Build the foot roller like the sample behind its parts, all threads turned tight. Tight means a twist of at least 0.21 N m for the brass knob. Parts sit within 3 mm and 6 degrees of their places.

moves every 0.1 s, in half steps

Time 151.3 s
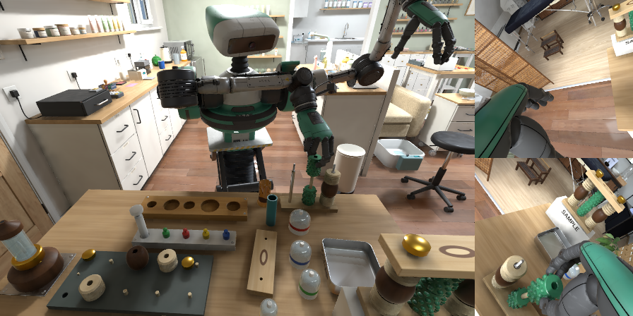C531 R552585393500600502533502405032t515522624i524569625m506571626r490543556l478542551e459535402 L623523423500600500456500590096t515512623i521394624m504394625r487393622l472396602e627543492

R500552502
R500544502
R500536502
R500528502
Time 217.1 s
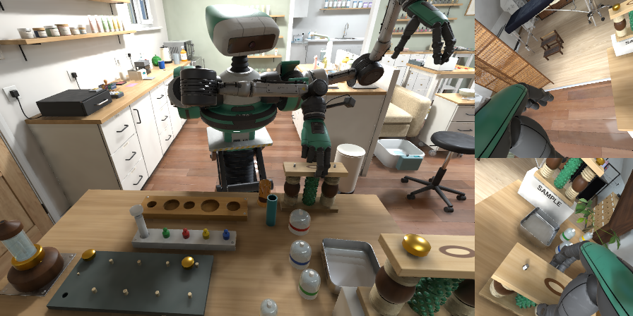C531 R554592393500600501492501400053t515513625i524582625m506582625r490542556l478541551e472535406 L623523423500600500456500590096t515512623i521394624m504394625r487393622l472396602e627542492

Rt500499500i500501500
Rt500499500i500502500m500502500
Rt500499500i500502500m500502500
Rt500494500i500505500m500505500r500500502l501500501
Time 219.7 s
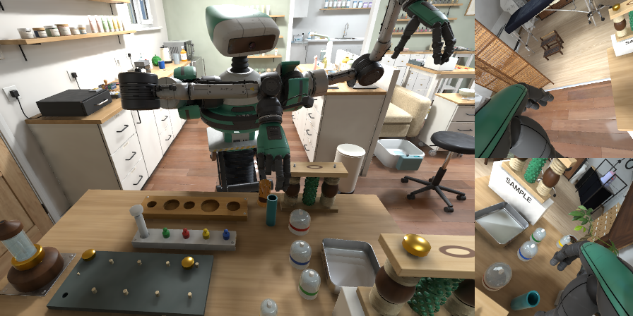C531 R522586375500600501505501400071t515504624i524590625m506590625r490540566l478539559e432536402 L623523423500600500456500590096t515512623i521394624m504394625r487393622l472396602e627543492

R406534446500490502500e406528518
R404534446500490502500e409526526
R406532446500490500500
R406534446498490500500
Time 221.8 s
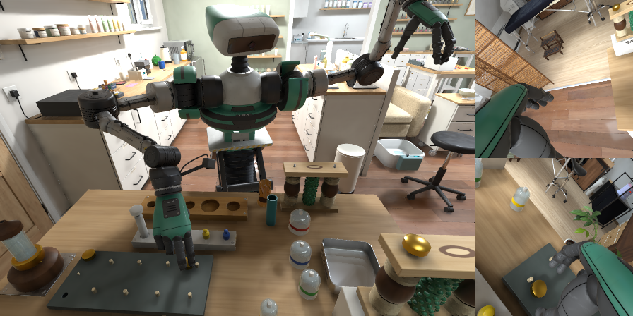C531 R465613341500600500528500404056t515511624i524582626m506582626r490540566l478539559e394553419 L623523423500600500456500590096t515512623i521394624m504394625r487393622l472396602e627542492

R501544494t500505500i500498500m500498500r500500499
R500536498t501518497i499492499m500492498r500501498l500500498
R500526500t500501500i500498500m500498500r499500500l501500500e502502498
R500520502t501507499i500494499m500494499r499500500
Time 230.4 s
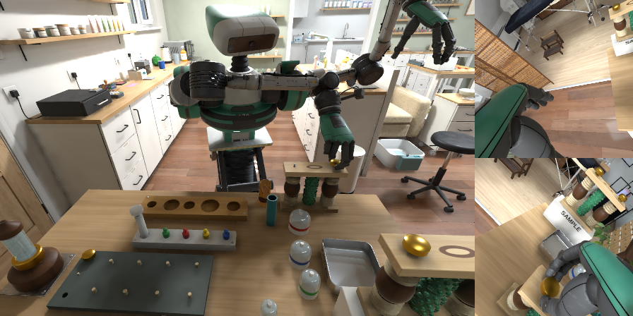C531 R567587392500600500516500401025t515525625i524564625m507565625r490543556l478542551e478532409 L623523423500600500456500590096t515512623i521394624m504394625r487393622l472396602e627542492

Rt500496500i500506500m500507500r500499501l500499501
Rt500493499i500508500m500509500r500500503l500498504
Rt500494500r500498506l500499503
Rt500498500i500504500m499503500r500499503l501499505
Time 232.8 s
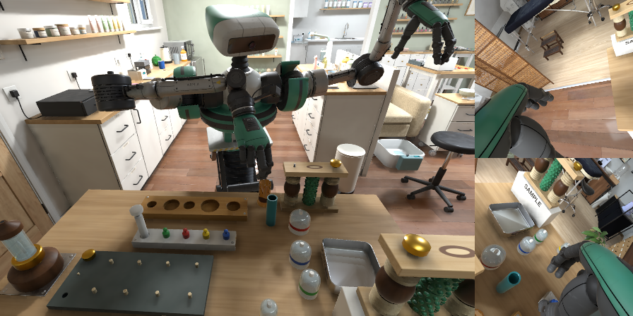C531 R506581377500600500534500406041t515519624i524574625m506575625r490540566l479539560e413538408 L623523423500600500456500590096t515512623i521394624m504394625r487393622l472396602e627542492

R387514470502490502500e399530557
R387512470502490500500e406532567
R387512468500490500500e416536569
R387510470500490502500e427528572
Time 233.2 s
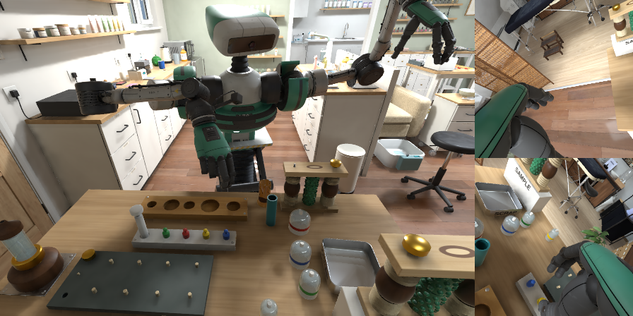C531 R483583371500600500541500409041t515519624i524574625m506575625r490540566l479539560e393545422 L623523423500600500456500590096t515512623i521394624m504394625r487393622l472396602e627542492

R385512470500490502500
R387510470500490502500
R387512470500490500500
R387512470500490500500
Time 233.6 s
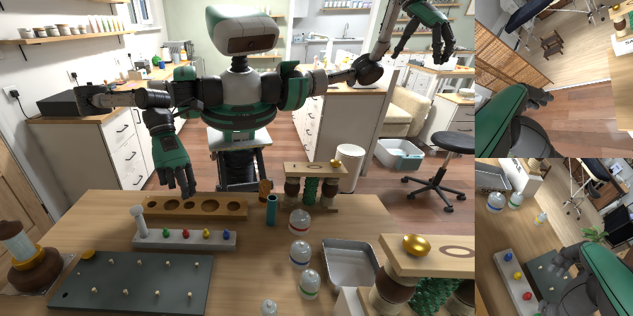C531 R460586365500600500548500412041t515519624i524574625m506575625r490540566l479539560e382550437 L623523423500600500456500590096t515512623i521394624m504394625r487393622l472396602e627542492

R385512470500490502500
R388512472500490502500
R388512472500488502500
R388512472500488500500
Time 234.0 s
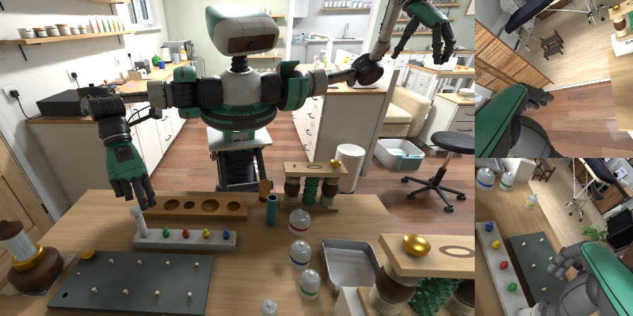C531 R437588360500600500554500416041t515519624i524574625m506575625r490540566l479539560e377554447 L623523423500600500456500590096t515512623i521394624m504394625r487393622l472396602e627542492

R388512472500490500500
R389512472500490502500
R389514472500490502500
R396528473500488502500
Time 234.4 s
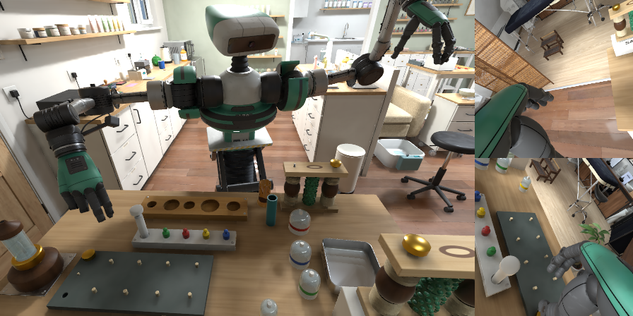C531 R414591354500600500560500420041t515519624i524574625m506575625r490540566l479539560e376555450 L623523423500600500456500590096t515512623i521394624m504394625r487393622l472396602e627542492

R408542478500490502500
R435558484500492502500
R461564491
R483558496
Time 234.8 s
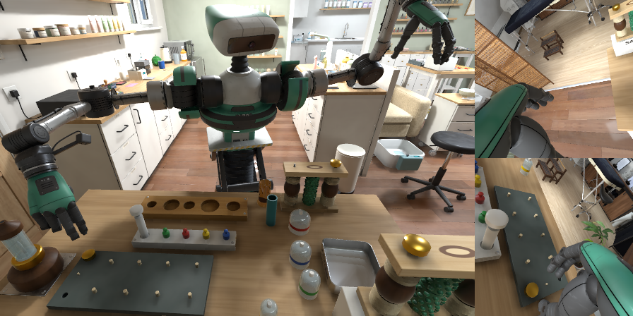C531 R400601350500600500564500424041t515519624i524574625m506575625r490540566l479539560e376556449 L623523423500600500456500590096t515512623i521394624m504394625r487393622l472396602e627542492

R494542499
R500524500
hold
hold
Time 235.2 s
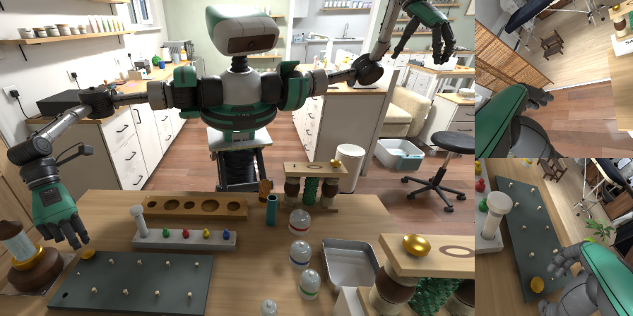C531 R399607350499600500564501423041t515519624i524574625m506575625r490540566l479539560e376556449 L623523423500600500456500590096t515512623i521394624m504394625r487393622l472396602e627542492

hold
R505514493
R511530489
R510542487
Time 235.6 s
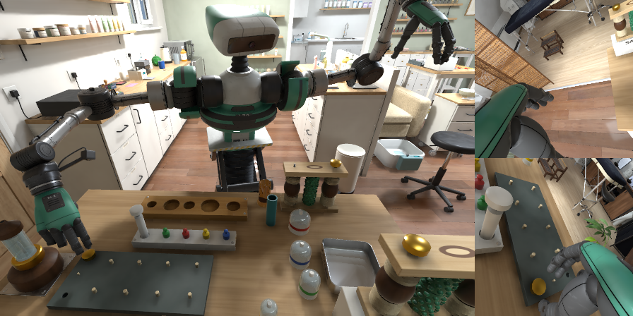C531 R400610349499600500564501423041t515519624i524574625m506575625r490540566l479539560e377557448 L623523424500600500456500590096t515512623i521394624m504394625r487393622l472396602e627542492

R509544491
R505540495
R502534498
R500524500
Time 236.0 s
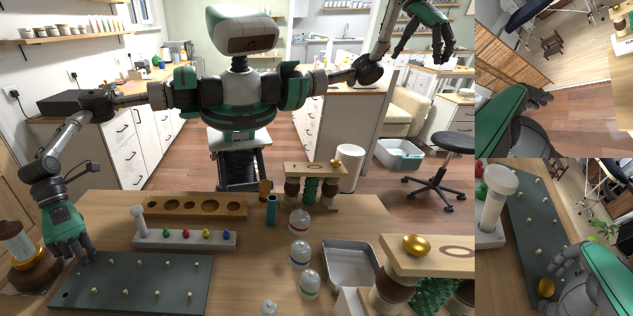C531 R401619347499600500564501423041t515519624i524574625m506575625r490540566l479539560e378558445 L623523423500600500456500590096t515512623i521394624m504394625r487393622l472396602e627542492

R500518500
R500510502
hold
hold
hold
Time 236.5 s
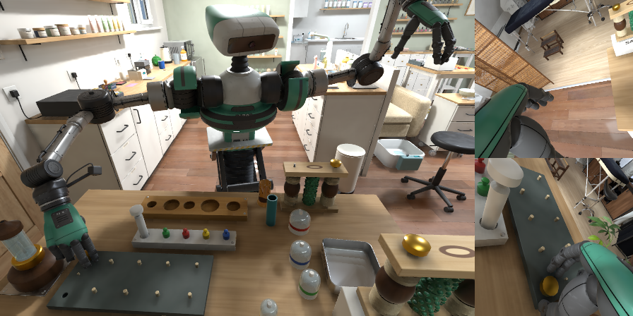C531 R401621348499600500564501423041t515519624i524574625m506575625r490540566l479539560e378558445 L623523423500600500456500590096t515512623i521394624m504394625r487393622l472396602e627542492

Rt500505500i500496500m500495500
hold
Rt500505500i500496500m500495500
Rt500504500i500496500m500495500
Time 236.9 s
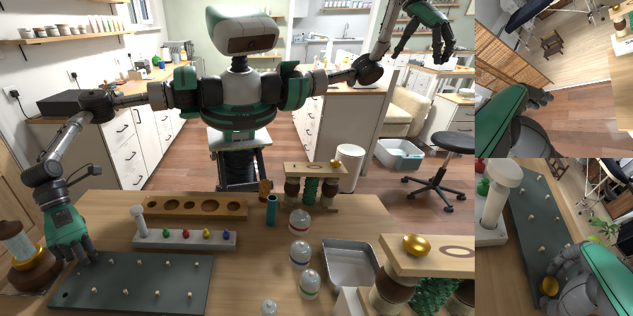C531 R401621348499600500564500423031t515524624i524570625m506569625r490540566l479539560e378558445 L623523423500600500456500590096t515512623i521394624m504394625r487393622l472396602e627542492

Rt500504500m500495500
Rt500504500i500496500m500495500
Rt500505500i500496501m500499500
Rt500499500
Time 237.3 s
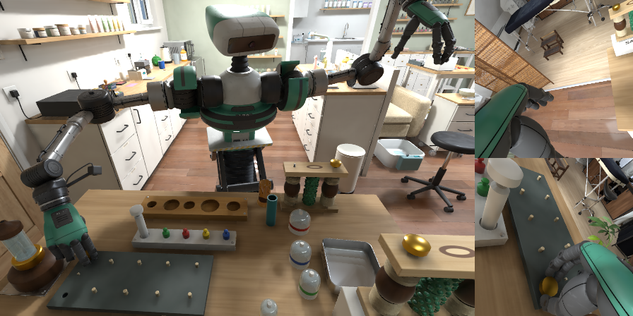C531 R401621348499600500564500423025t515526625i524566626m506566626r490540566l479539560e378558445 L623523423500600500456500590096t515512623i521394624m504394625r487393622l472396602e627542492

Rt500505499i499499500m500497499
Rt501513496i499496498m500492497r500500498l500500498
Rt502517495i499494497m500491496r500500497l501500497
Ri499494498m500492497
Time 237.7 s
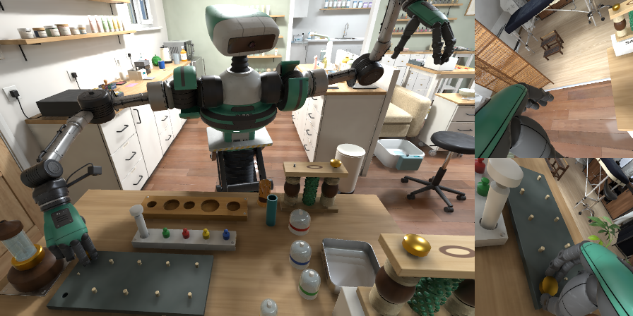C531 R401621348499600500564500423023t515528624i524566625m506565625r490540564l479539558e378558445 L623523423500600500456500590096t515512623i521394624m504394625r487393622l472396602e627542492

R500490500i499493498m500491497r500500497l501501497
R500472500t501516496r500500497
R500448498t500516496i499492498l500500498
R500426500r500500497l500500498
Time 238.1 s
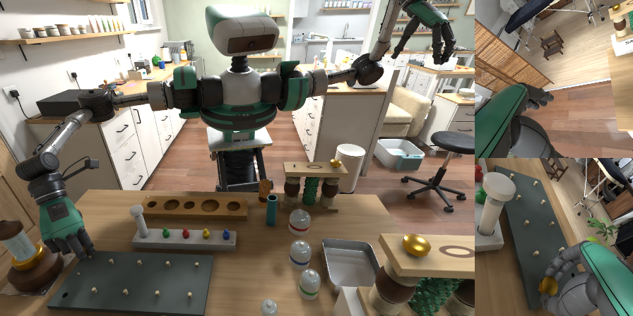C531 R401614347499600500564500423023t515528624i524566625m507565625r490540560l479540555e377558446 L623523423500600500456500590096t515512623i521394624m504394625r487393622l472396602e627542492

R504408501t501519494i498491497m499490496l500500498
R508394503t501521494m499489496r500501497l500501498
R521394505t502522493i498490497l500501498
R542402513502502498500m500489496
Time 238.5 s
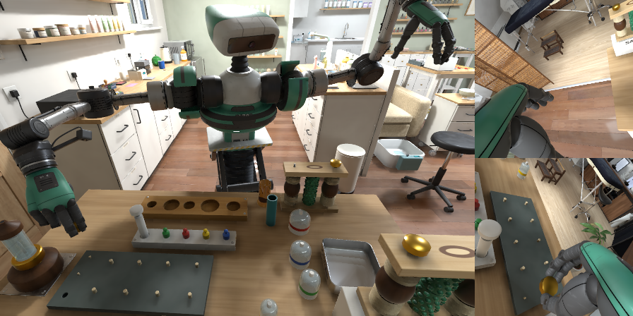C531 R404593348499600500564500423022t515528624i524566625m506565625r491541557l479541552e377555447 L623523423500600500456500590096t515512623i521394624m504394625r487393622l472396602e627542492

R565422520502498498500r499501499l500501499
R586448527500490500500
R599470532500484500500
R605486533500484500500t501521493r500501499
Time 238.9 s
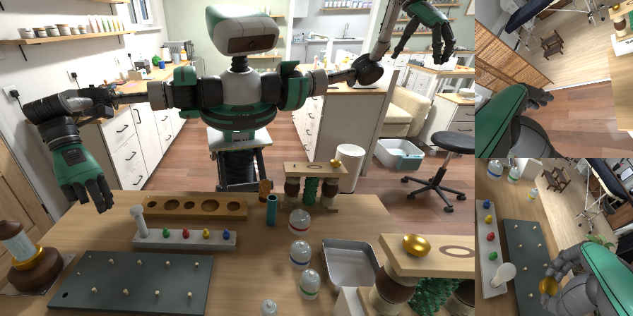C531 R422584354499600500569500428022t515528624i524566625m506565625r490542557l478541551e377554446 L623523423500600500456500590096t515512623i521394624m504394625r487393622l472396602e627542492

R605494533500488500500
R605498535500488498500e504492483
R605498535500488498500
R607496535500488498500
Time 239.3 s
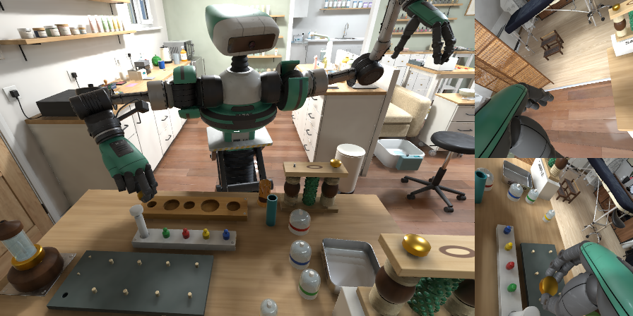C531 R443583361499600500575500434022t515528624i524566625m506565625r490542556l478542551e379553443 L623523423500600500456500590096t515512623i521394624m504394625r487393622l472396602e627542492

R607498535502490500500
R605496533502490500500
R605496533500488498500
R607496535500488498500e530488452
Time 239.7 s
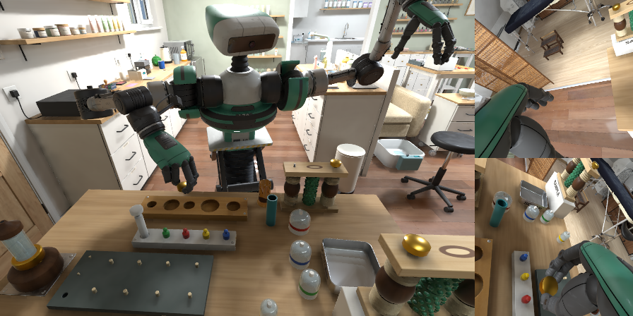C531 R465583367500600500580500440022t515528624i524566625m506565625r490542556l478542551e383553435 L623523423500600500456500590096t515512623i521394624m504394625r487393622l472396602e627542492

R608498536500490500500e534486449
R605496535500490500500e539486446
R605496535500488498500e545486446
R607496535500488498500
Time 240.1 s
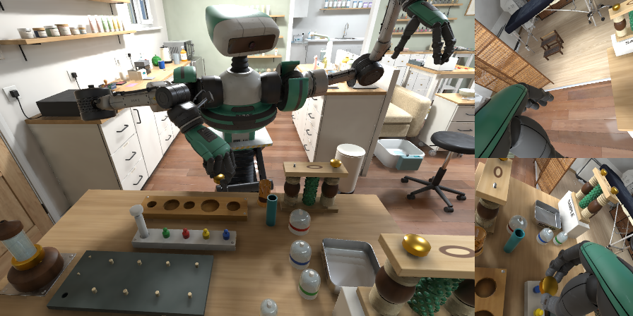C531 R487583374500600501585501447022t515528624i524566625m506565625r490542556l478542551e391549423 L623523423500600500456500590096t515512623i521394624m504394625r487393622l472396602e627542492

R607496535500488498500
R605496535500488498500
R603496535500490498500
R603498535500490500500e574482452
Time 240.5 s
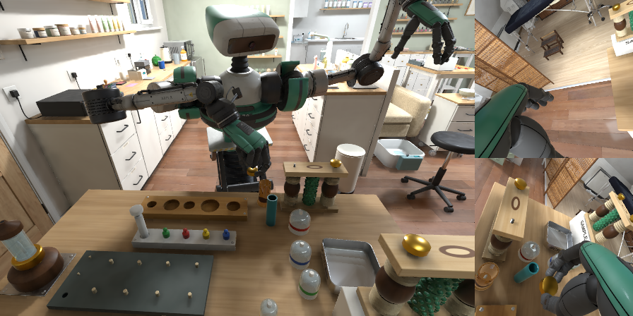C531 R506582380500600501588500453022t515528624i524566625m506565625r490542556l478542551e404547412 L623523423500600500456500590096t515512623i521394624m504394625r487393622l472396602e627542492

R597498532500490500500e575482458
R586496529498490498500e570486467
R572498525500492498500e559488476
R559496521500494498500e552492481
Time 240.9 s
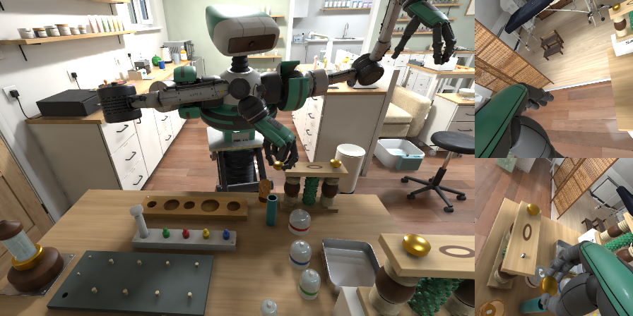C531 R525582386500600501591501459022t515528624i524566625m506565625r490542556l478542551e419544404 L623523423500600500456500590096t515512623i521394624m504394625r487393622l472396602e627542492

R544498516e541494487
R534500512500498500500
R523496507
R511500505500498498500
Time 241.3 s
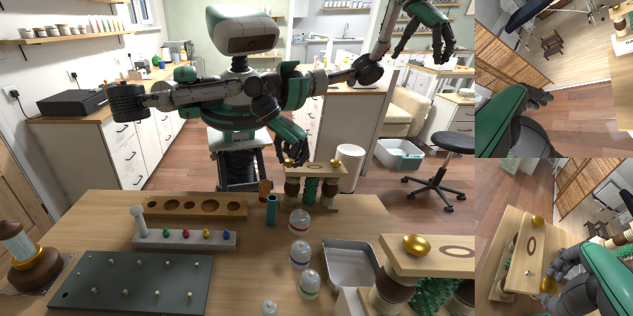C531 R532582388499600500592501461022t515528624i524566625m506565625r490542556l478542551e426543402 L623523423500600500456500590096t515512623i521394624m504394625r487393622l472396602e627542492

hold
hold
R510502513
R521506523
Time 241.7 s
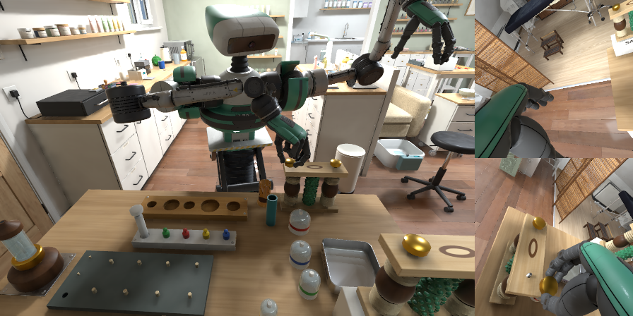C531 R533582390500600500592500461022t515528624i524566625m506565625r490542556l478542551e426543402 L623523423500600500456500590096t515512623i521394624m504394625r487393622l472396602e627542492

R526506529
R521504523
R517504520
R510502515
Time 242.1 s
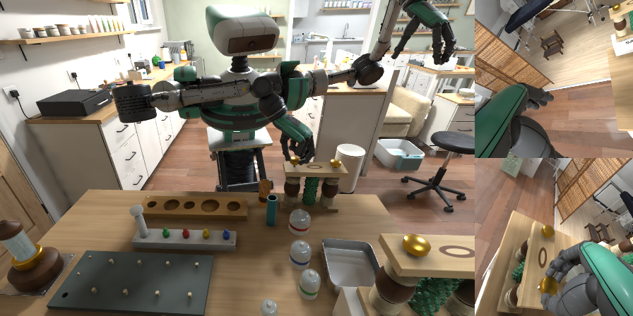C531 R537583394500600500592500461022t515528624i524566625m506565625r490542556l478542551e430543401 L623523423500600500456500590096t515512623i521394624m504394625r487393622l472396602e627542492

R505502507
R502504502
R502508498
R501508496
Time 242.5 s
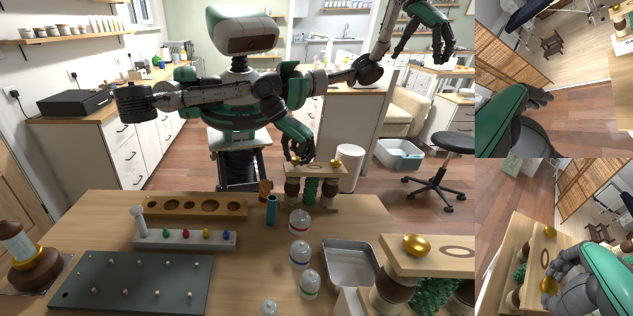C531 R538584395500600500592500461022t515528624i524565625m506565625r490542556l478542551e431543400 L623523423500600500456500590096t515512623i521394624m504394625r487393622l472396602e627542492

R502510498
R500512500
hold
R502510498t501522493i499492498l500500499
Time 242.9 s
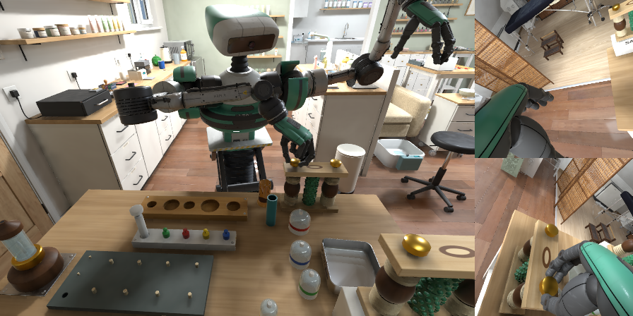C531 R538586395500600500592500461022t514527624i524565625m506564625r490542556l478542551e431544400 L623523424500600500456500590096t515512623i521394624m504394625r487393622l472396602e627542492

hold
hold
R500494500
R500488502
R500488502
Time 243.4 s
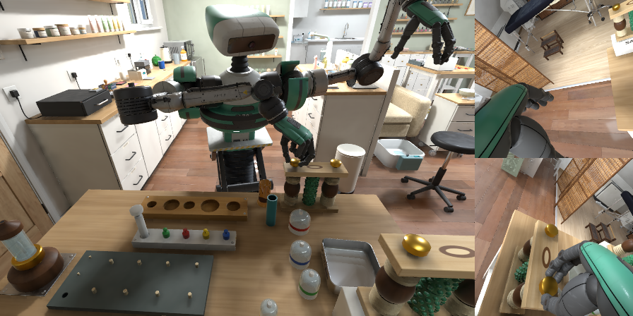C531 R538585395500600501592500461022t514528624i524566625m506565626r490542556l478541551e431544400 L623523423500600500456500590096t515512623i521394624m504394625r487393622l472396602e627542492

R498490502
R498494500
R500502498
R500510498
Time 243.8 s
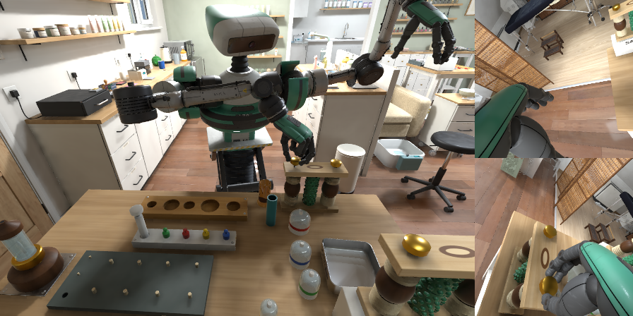C531 R538584395500600500592500461022t514528624i524566625m506565626r490542556l478541551e431543400 L623523424500600500456500590096t515512623i521394624m504394625r487393622l472396602e627542492

R500510498
hold
R500502500
hold
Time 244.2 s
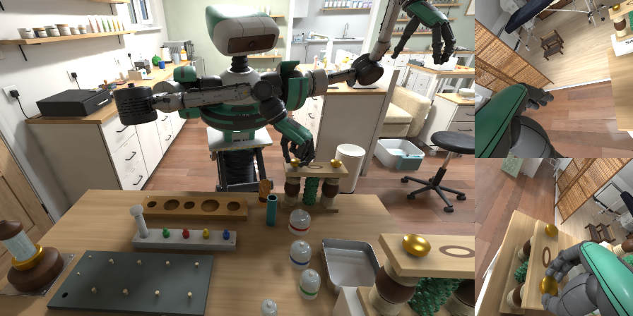C531 R538586395500600500592500461022t514528624i524566625m506565626r490542556l478541551e431544400 L623523424500600500456500590096t515512623i521394624m504394625r487393622l472396602e627542492

hold
Rt503521494i499490497r500501500
hold
R500500500500506500500
R500502500500542502500
R500502500500580500500
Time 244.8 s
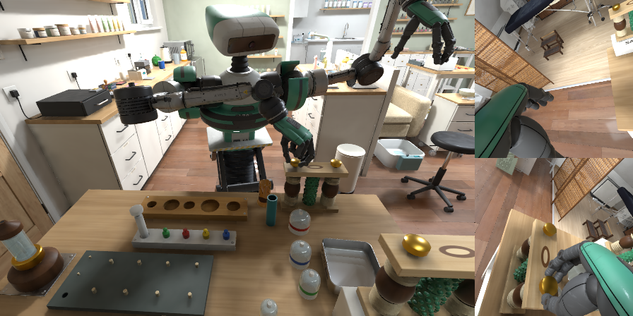C531 R538586395500600501588501452022t514528624i525565625m506565626r490543556l478541550e432543400 L623523423500600500456500590096t515512623i521394624m504394625r487393622l472396602e627542492

R502500500500602500500
R502500500500608498500
R502502498500610500500
R500502498498604500500
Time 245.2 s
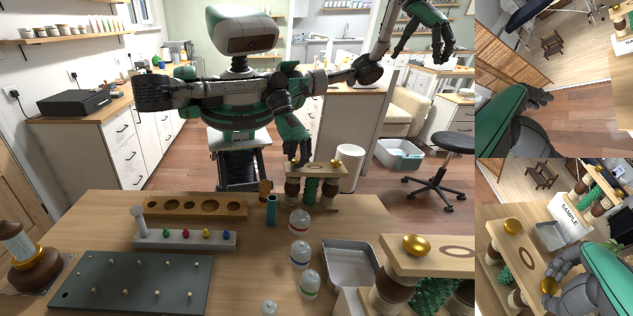C531 R538586394500600501533501405022t513528624i525565625m506565626r490543556l478541550e446536400 L623523424500600500456500590096t515512623i521394624m504394625r487393622l472396602e627542492

R500500500498580500500
R500500500500554500500t505521493
R500502498500540500500
R500502498500536500500
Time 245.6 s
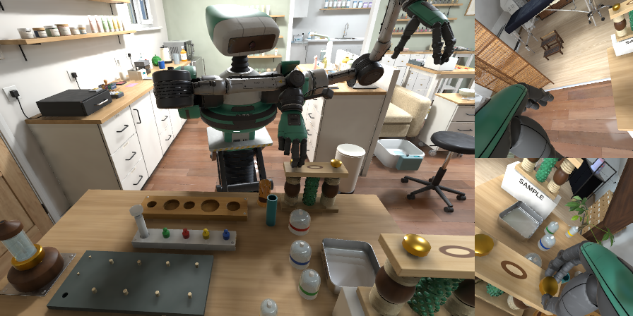C531 R538586394501600500488500401022t514528624i525565625m506565626r490543556l478541550e457535402 L623523424500600500456500590096t515512623i521394624m504394625r487393622l472396602e627542492

R500502500500536502500
R500502500500536502500
R500502500500536500500
R500502498500536500500
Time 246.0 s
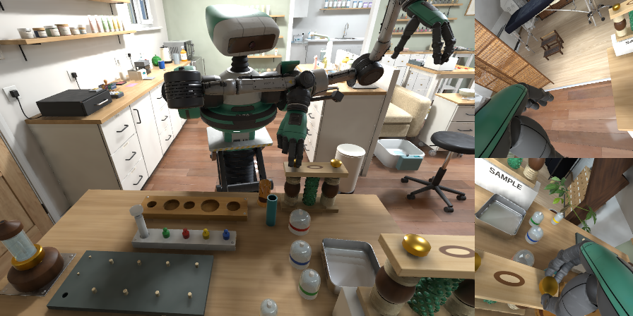C531 R538586394500600500467500406022t514528624i525565625m506565625r490543556l478541550e464536403 L623523424500600500456500590096t515512623i521394624m504394625r487393622l472396602e627542492

R498502498500536500500
R498502498500534500500
R498502500500534500500
R498500498500534500500
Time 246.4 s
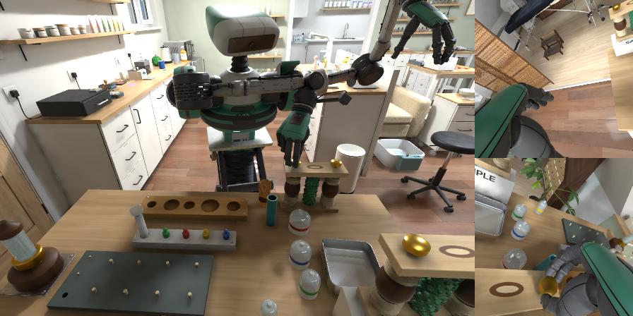C531 R538586394501600500442500419022t515528624i525565625m506564625r490543556l478541550e469537404 L623523424500600500456500590096t515512623i521394624m504394625r487393622l472396602e627542492

R500500498500522500500
hold
hold
hold
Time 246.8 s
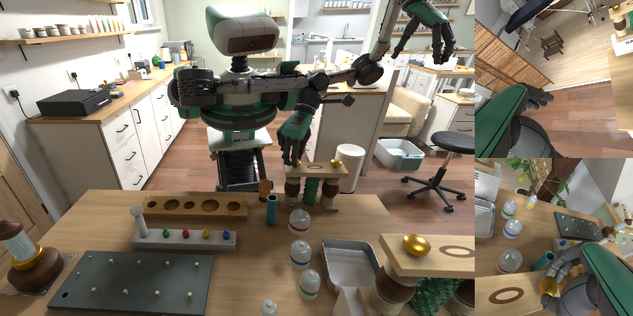C531 R538586394501600500434500425022t515528624i525565625m506564625r490543556l478541550e471535405 L623523424500600500456500590096t515512623i521394624m504394625r487393622l472396602e627542492

Rt503516496i498493498m499492497e501490504
Rt501506499i499498499m500497499e503484506
Rt500499500i500501500m500501500e499482506
Rt500499500
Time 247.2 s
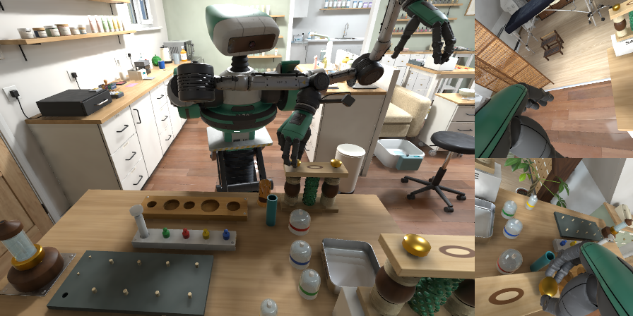C531 R538586394501600500434500425025t514525624i525566625m506565626r490543556l478541550e471533406 L623523424500600500456500590096t515512623i521394624m504394625r487393622l472396602e627542492

Rt500499500i500502500m500502500
Rt500499500i500503500m500503500
Rt501496500i500506500m500507500r500499501l500499501
Rt501493500i500507501m500508500r500500503l501497503
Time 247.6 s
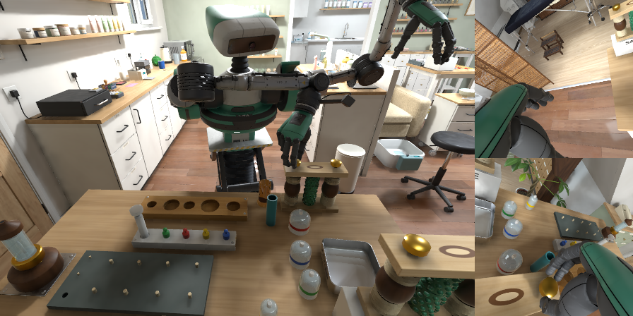C531 R537586394501600500434500425033t515522625i525571625m506570626r490543557l478541551e471532406 L623523423500600500456500590096t515512623i521394624m504394625r487393622l472396602e627543492

Rr500499505l500499504
Rt500497500i499503500r500497505l501499503
Rr500498505l501500505
Rt500501500r500499504
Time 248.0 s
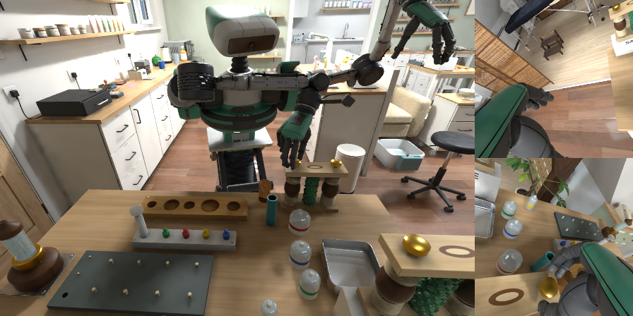C531 R537586394501600500434500425042t515518625i524575625m506575626r490540563l479539557e471532406 L623523423500600500456500590096t515512623i521394624m504394625r487393622l472396602e627543492

Rl500500503
Rr500500502l500500502e501490504
hold
Rr500500501
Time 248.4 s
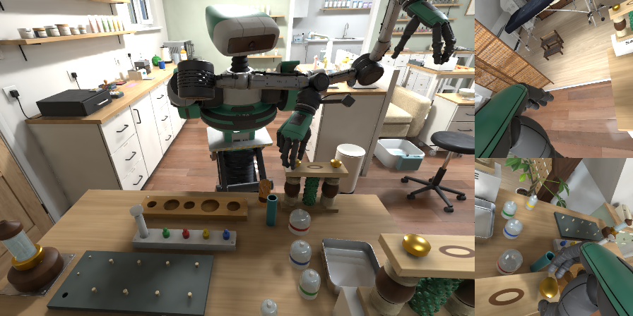C531 R538586394501600500434500425041t515519625i524575625m506575626r490540565l479539559e471531407 L623523423500600500456500590096t515512623i521394624m504394625r487393622l472396602e627542492

R498496500
R498478500
R500462500e501480508
R500452500e502464516
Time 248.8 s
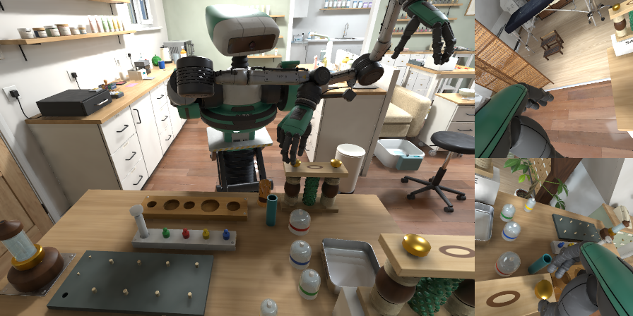C531 R537581394500600500434500425041t515519625i524575625m506575626r490540566l479539559e471529407 L623523423500600500456500590096t515512623i521394624m504394625r487393622l472396602e627542492

R500456502e499456520
R500472500e502472514
R500488500e501488506
hold
